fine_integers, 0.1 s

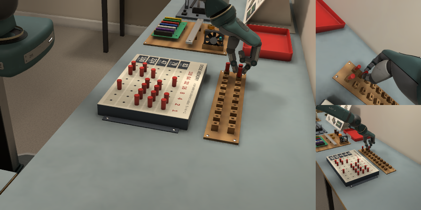R 730 -33 47, 0 0 -100, 100 -7 0, 0, tips 15 37 124, 17 57 125, 6 44 72. Camera 631 -936 447, -11 86 -51, 99 15 4
73011,-3329,4741,-23005,-21353,10,0,1530,3677,12398,1676,5710,12532,626,4357,7174

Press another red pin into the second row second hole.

72135,-3524,6929,-22984,-21359,-8,0,1706,5084,11842,1880,4266,11967,626,4357,6874
